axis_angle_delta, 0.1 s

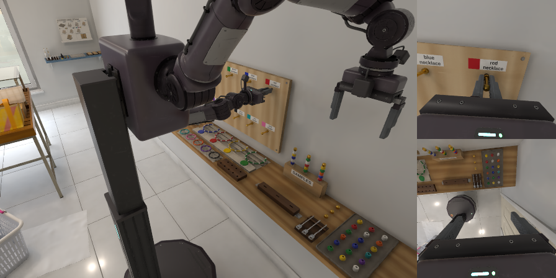R 370 -506 522, 0 0 -100, 0 -100 0, 110. L 637 22 397, 100 0 1, 0 -100 0, 11. Base. Camera -214 -731 793, 48 71 -51, 82 -57 -2

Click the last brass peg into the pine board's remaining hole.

right position: -0.1 0.0 0.0; rotation: 0.21 0.98 0.00 0.1
left position: 1.1 0.0 0.0; rotation: 0.08 0.95 -0.30 0.1; gripper: 0.0
base: 0.0 0.0 0.0
